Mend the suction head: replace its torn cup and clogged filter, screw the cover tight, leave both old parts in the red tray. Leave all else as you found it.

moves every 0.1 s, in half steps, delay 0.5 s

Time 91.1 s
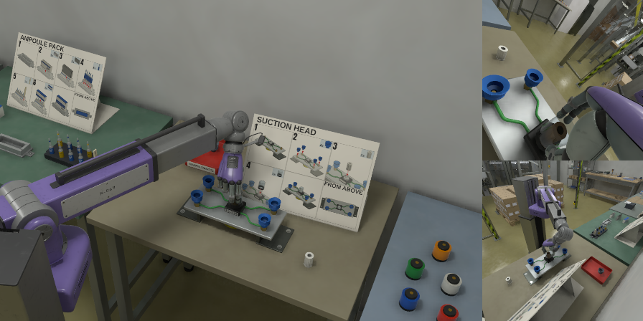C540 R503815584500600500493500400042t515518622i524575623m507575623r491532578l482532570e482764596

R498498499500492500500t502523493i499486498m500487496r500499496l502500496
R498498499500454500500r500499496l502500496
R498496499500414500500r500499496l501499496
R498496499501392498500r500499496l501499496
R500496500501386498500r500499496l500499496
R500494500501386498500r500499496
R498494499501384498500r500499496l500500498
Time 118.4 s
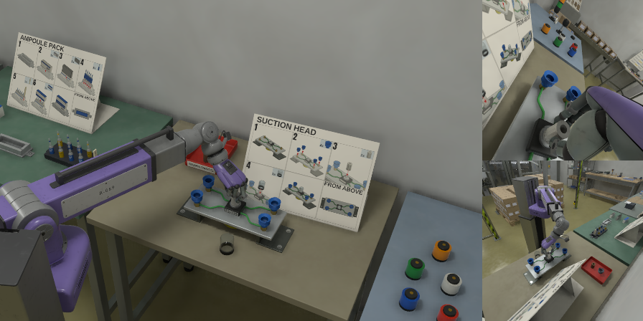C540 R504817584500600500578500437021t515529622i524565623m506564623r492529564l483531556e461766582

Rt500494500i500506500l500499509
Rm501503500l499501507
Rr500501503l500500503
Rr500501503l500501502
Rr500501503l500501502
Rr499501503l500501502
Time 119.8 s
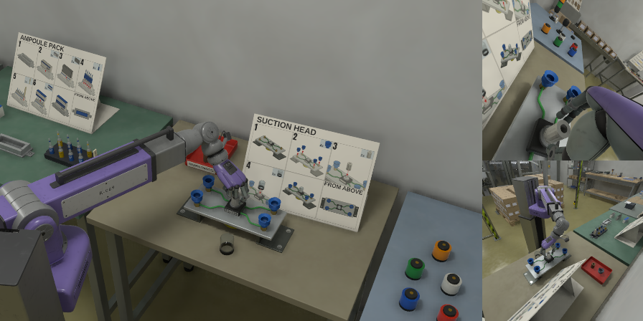C540 R504817584500600500578500437041t515520622i524575623m507575623r491532577l482532568e461766582

hold
hold
R500498500
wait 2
R500482500t500498500i500502500m500502500
R499462497t500495500i500505500m500505500
R495442484500504500500t500492500i500508500m500508500
R492438468500506500500
R487470440500510500500
R481514417500514500500
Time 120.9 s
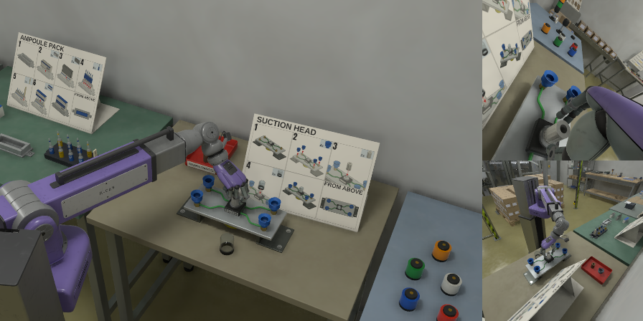C540 R504817583500600500578500437041t515520622i524575623m507575623r491532578l482532570e461766582

R477542403500516500500
R478550406499516502500
R483556422499514502500
R487564440498510499500
R493556467498506499500
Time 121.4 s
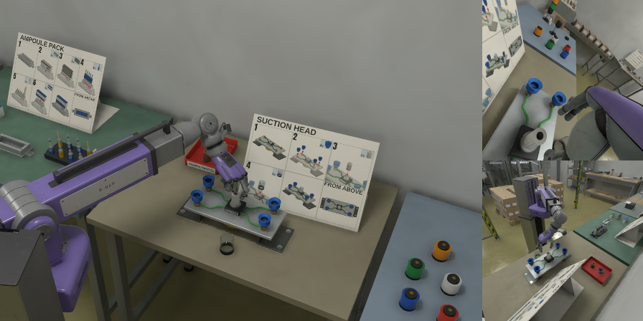C540 R502806577500600500575500434057t515512622i524583623m507583623r491532578l482532570e460757577

R497544485
R499522497
R498508499
hold
hold
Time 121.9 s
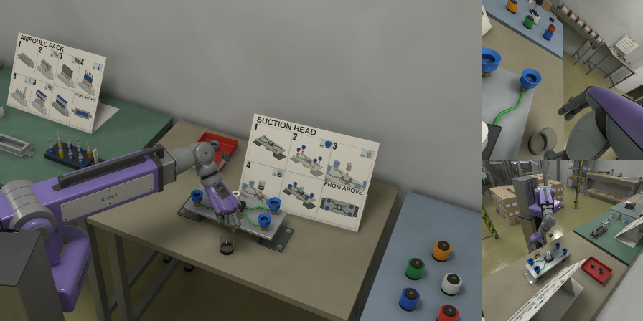C540 R498820556500600500567500425057t515512622i524583623m507584623r491532578l482532570e456768560

R500512500t500502500m500498500
R498526499i500499500
R498536499
R497538501
R499536502
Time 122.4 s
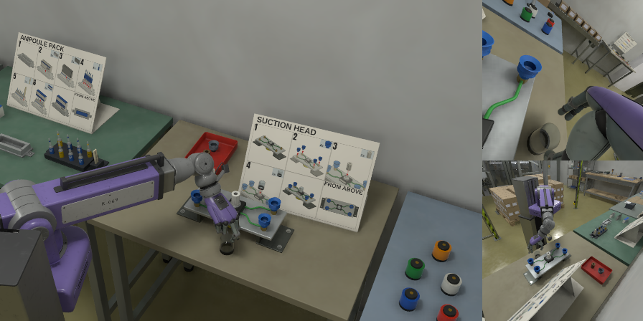C540 R497826554500600500566500425057t515512622i524583623m507584623r491532578l482532570e456773559

R500530500
R500516500
hold
hold
hold
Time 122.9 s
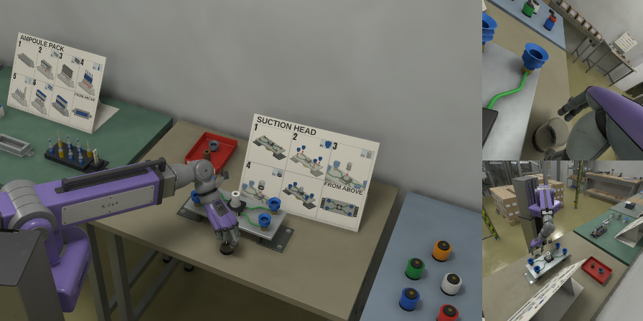C540 R497833554500600500566500425054t515513622i524582623m507582623r491532578l482532570e456778559

Rt500503500m500496500
Ri500504500m500494500
Rt500503500m500494500
Rt500502500i500504500m500494500
Rt500502500i500503500m500493500
Ri500504500m500493500
Rt500498499m500498499
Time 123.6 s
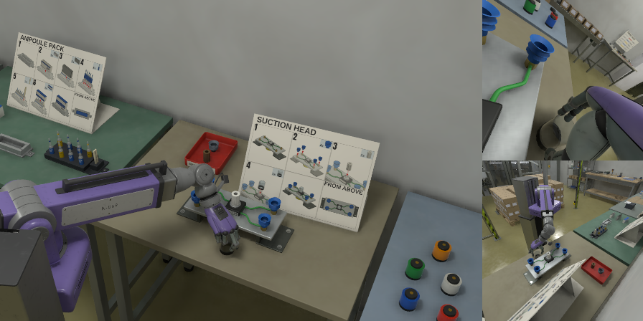C540 R497836554500600500566500425053t515514622i524582623m507581623r491532578l482532570e456781559

Rt500507498i500498500m500495498r500499498l501500499
Rt501517496i499492501m499492497r500499496l501499497
Rt502523495i499489501m499489496l502499496
R498488499t501520496m499488496r500499496l502500496
R498470499t500517496i500495500m500485495r500499496l502500496
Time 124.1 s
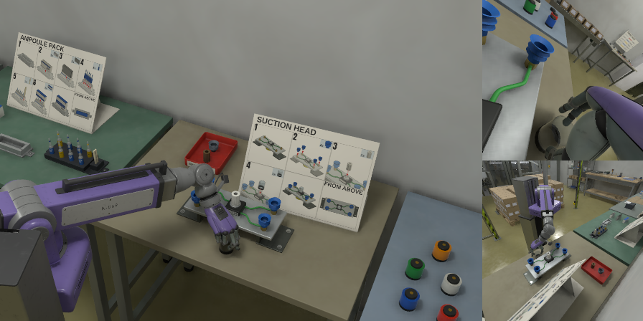C540 R497836554500600500566500425049t515516622i524588623m507572624r491532578l482532570e456781559

R500444500t499516496i500496500m500482495r500499496l501500496
R500416500t499517495i500496500m500481494r500499496l501499496
R502400505500494500500t499518495m500480494r500499496l501499496
R506396515500484500500t499519495m500481494r500499496l500500497
R512412525500472500500i500499500r500499496l500500498
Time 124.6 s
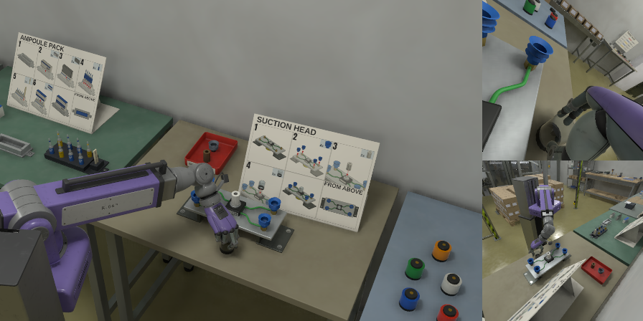C540 R497835554500600500566500425040t517522621i523579624m506574623r491531574l483531565e456781559

R514434533500464500500r500500496l500500498
R517454536500462500500r500500496l500501498
R517468536500462500500
R515476535501460498500r500500496
R513482534501460498500
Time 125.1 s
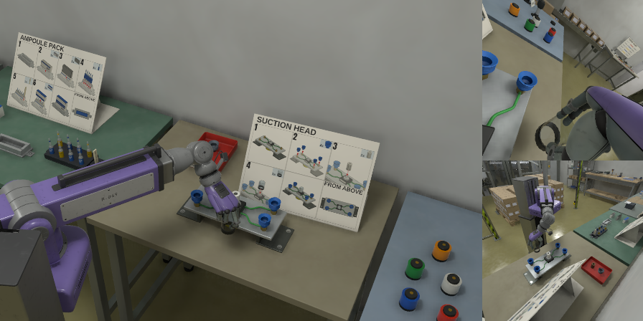C540 R498813556500600500571500430039t516521622i523576624m506573624r491529569l483530559e455764559

R511482534501460498500
R511482534500460500500
R508484532502462501500
R505484528502462501500
R504484527503460499500
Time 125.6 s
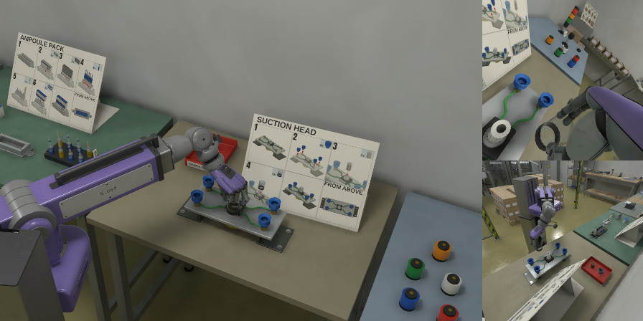C540 R502803565500600499591500458039t516521622i523576624m507573624r492529565l483531556e455755560

R502482526501460498500
R500482525501460498500
R498482524500462500500
R497486523502462501500
R496488525502460501500
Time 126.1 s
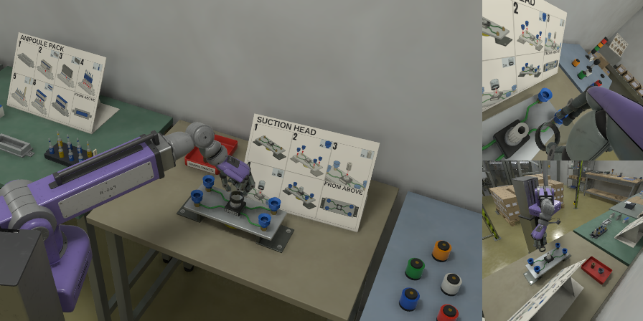C540 R505799573499600499600501492039t516521622i523576624m507573624r492529564l483531556e456751559

R497498523502462501500
R497510521500464500500t498520495
R499526515501472498500
R497536510502482501500
R498532504
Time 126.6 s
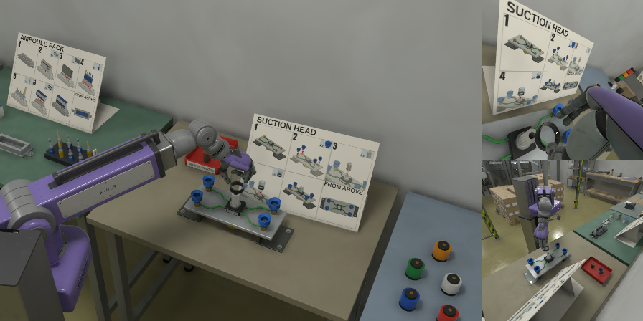C540 R504795580500600499596500527039t516521622i523576624m507573624r492529564l483531556e457748557

R499516502
hold
hold
Rt501519494
R498500499501500498500
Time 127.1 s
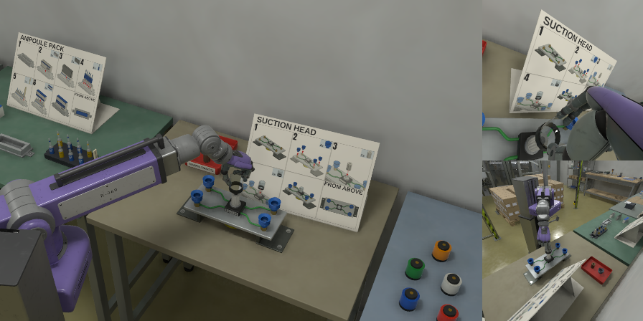C540 R504800584500600500587500550039t514521622i523576624m507573624r492529564l483531556e460751555

R497506496501500494500
R496516495500500491500
R496528495500500491500
R498538499
R500542500
R500540500
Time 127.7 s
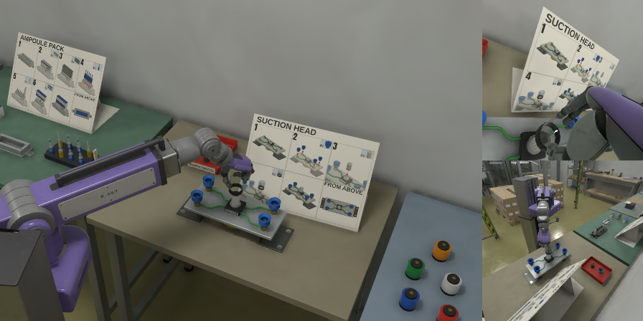C540 R504801584500600500587500549039t515521622i523576624m507573624r492529564l483531556e460753555

R498530499
R498520499
R498512499
R500510500
R500506500
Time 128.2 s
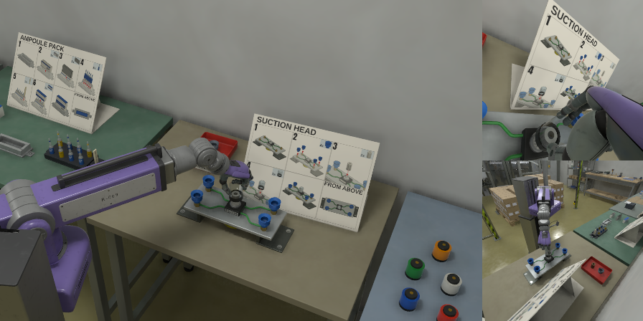C540 R504809584505600500587495550039t515521621i523576624m507573624r492529564l483531556e457761554

hold
hold
R498502499499538502500
R497502501500576500500
R499502502500596500500
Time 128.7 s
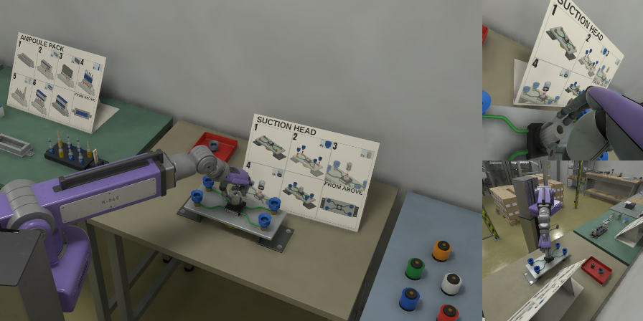C540 R504815583505600501587495549039t515521621i523577624m507573624r492529564l483531556e457765554

R499502502500598500500t501518496m499480493
R499502502498598499500
R500502500498598499500
R500502500498600499500
R500502500498598499500
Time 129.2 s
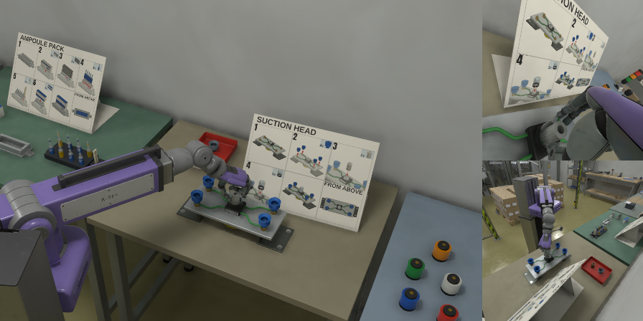C540 R503815583504600499598496518039t515521621i523577624m507573624r492529564l483531556e455765559

R500502500497600501500
R500502500499598502500
R500502500499598502500
R500500500499592502500
R500496500499560502500
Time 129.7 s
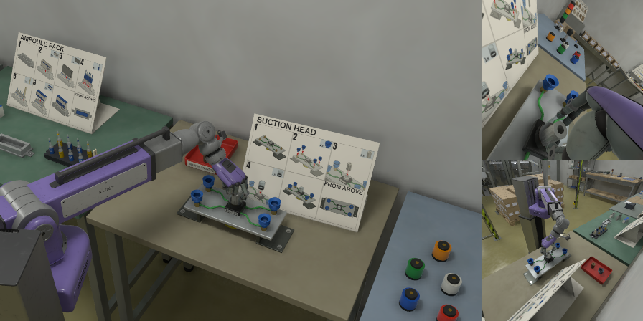C540 R503815584503600497577496437039t515521622i523576624m507572624r492529564l483531556e458765581

R500492500
hold
hold
Rt501515497m499485495r500500499
Rt500505499m500495499
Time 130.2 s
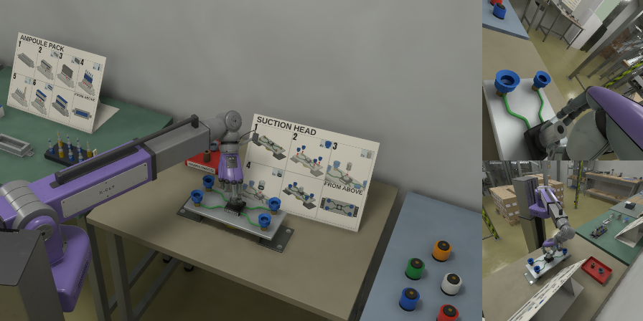C540 R503815584499600496506496400039t515521622i523576624m507572624r492529564l483531556e478765596

Rt500499500i500501500m500501500r499500500l500500499
Rr499500500l500500499
Rt500499500i500502500r500500499l500500501
Rm500500499r501500500l500500501
R498498499500494500500t500497500i500503500m500503500
R498500499500458500500t500495500i500505499m500507499r500500503l501499504
R498500499503418499500i500503499m500505499r500499506l501499507
R496500498503396499500t500498500i500501499m500502499r499501509l500499508
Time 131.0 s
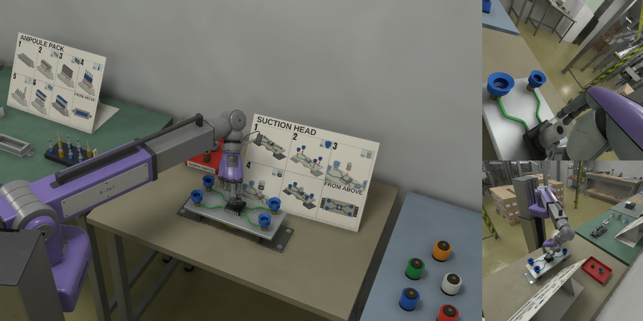C540 R503814584498600496502496400042t515519622i523577624m507574624r491529564l483531556e481765597

R497498496503388499500t500501500i500498500m500499500l499501508
R499500497504388500500t500502500i500498500l499502506
R498500499504388500500t500502500i500498500m500499500r500501503l500501504
R498500499504390500500l500501504
R498500499504388500500t500501500r500501502
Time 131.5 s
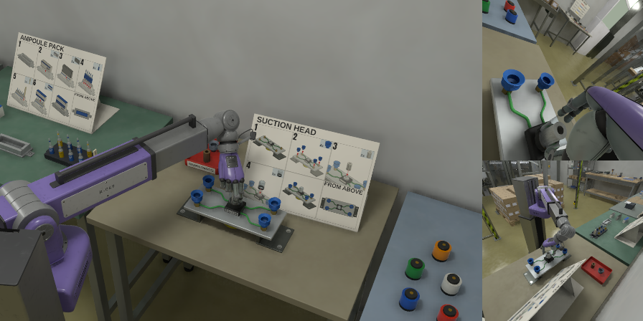C540 R504815584499600496529497404052t515514622i523582624m507580623r492528568l483530559e473764595

R501500498504390500500
R501498498503390499500r500501501l500501502
R501498498503390499500i500499500
R501498498503390499500
R501498498503388499500
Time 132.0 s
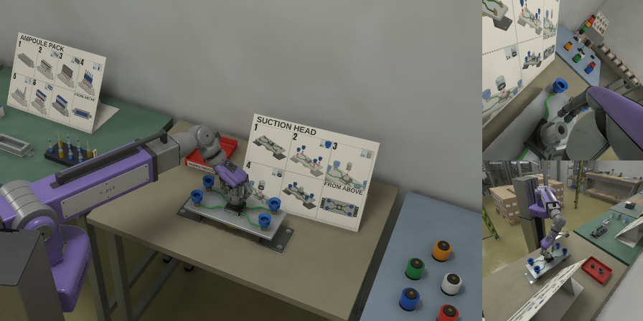C540 R503815584499600498596500472049t515516622i523579623m507579623r491530577l482531568e456764573

R501498498504390500500
R500498500504390502500
R500498500502390501500
R500498500502390501500
R500498500501388503500
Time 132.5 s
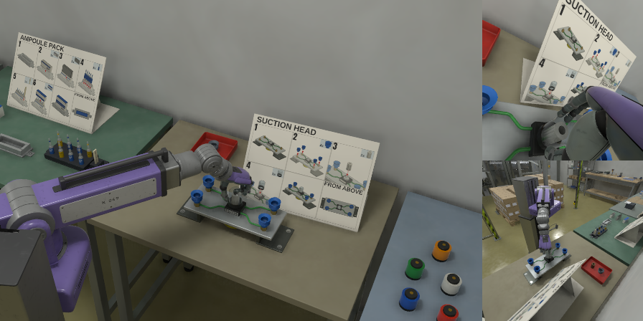C540 R503815584499600498583501556048t515516622i523579623m507579623r491532578l482532570e462764552

R502498501501388503500
R502498501501388503500
R500498500498390504500
R500498500498396504500
R499498502499432502500
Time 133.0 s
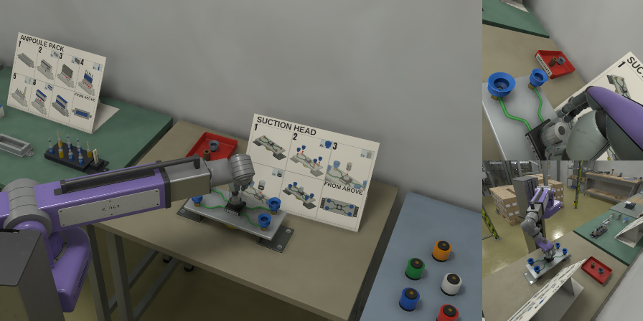C540 R503815584501600499491501600047t515516622i523578623m507579623r491532579l482532571e485764548

hold
R498498499499496502500
hold
hold
Rt500502500i500498500m500496500
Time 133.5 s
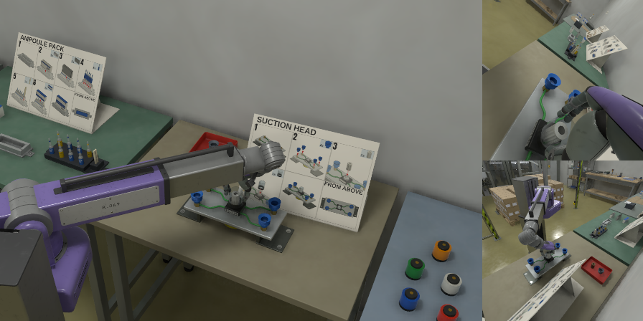C540 R504815584501600500413501549047t515516622i523578623m507579623r491532579l482532571e506764563

Rt500504500i500496500m500495500
Ri500495500m500495500
Ri500493500m500495500
Rt500500499i500498500m500499500
Rt500510498i500494499m500495498r500499498l501500499
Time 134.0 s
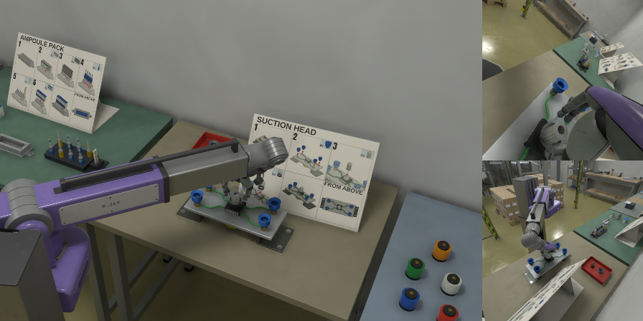C540 R504815584500600500407500538047t515516622i523578623m507579623r491532579l482532571e508764566

Rt501520495i499490498m499490497r500499496l501499496
Rt502526492i499486497m499486495l502499496
R498498499500524500500r500499496l502499496
R498498499500566500500i498485498m500486496r500499496l502500496
R498498499500598500500t502525492r500499496l501499496
R498498499501610498500r500499496l501499496
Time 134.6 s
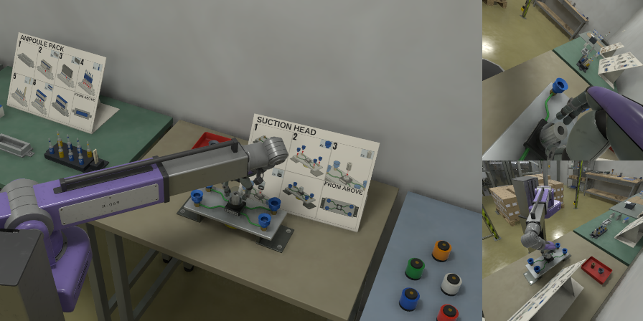C540 R504815584500600500408500538040t515519622i524574623m507574623r491531578l482532570e508764566

R498498499501614498500t503525492i498485497r500499496l500499496
R498498499501614498500
R498498499501614498500r500499496l500500498
R498498499501614498500
R498500499501612498500r500500496l501501498
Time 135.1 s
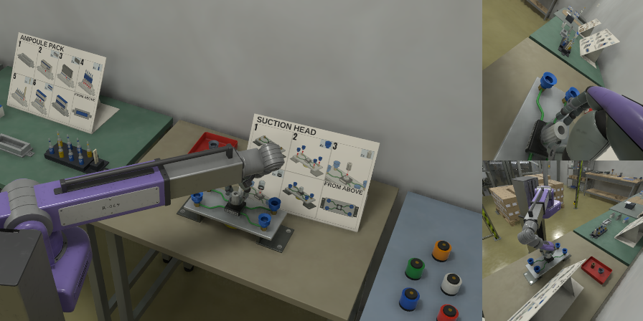C540 R504815584500600499429500570037t515521622i524573623m506573623r492530573l484531563e503764558

R498500499499612497500
R498498499499612497500
R498498499499614497500r500500497
R498500499499612497500
R498500499499612497500
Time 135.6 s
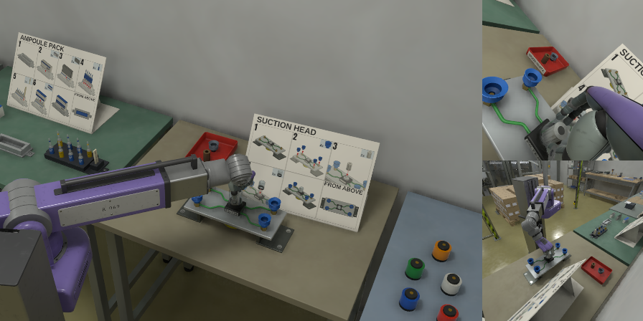C540 R504815584499600499522501598037t515521622i524573623m506573623r492528568l483530559e478764547

R498498499498614499500
R498498499496614498500
R498498499496614498500
R498498499497612501500
R498500499497614501500
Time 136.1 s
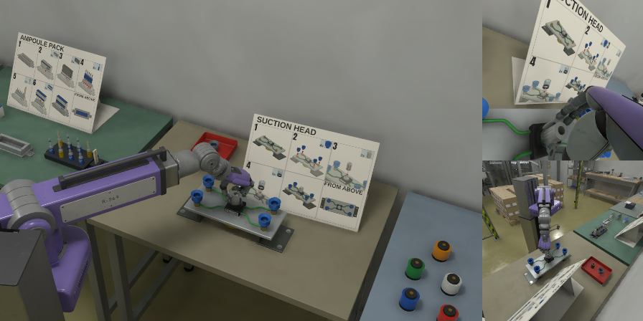C540 R504815584499600501594501535037t515521622i524573623m506573623r492529565l484531556e458764557

R498498499497616501500
R498498499497614501500
R500500500499614502500
R500498500499588502500
R498498499498546504500
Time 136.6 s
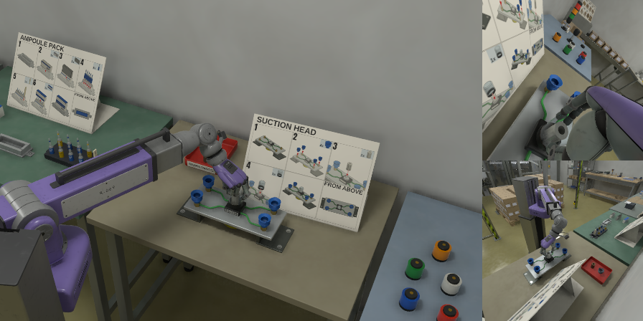C540 R504815584500600501580501440037t516521622i524573623m506573623r492529565l484531556e460764580

R498498499
hold
hold
Rt501513497i499492499m500493498r500500499
Rt499500500i500501500m500501500r500499500l501500500
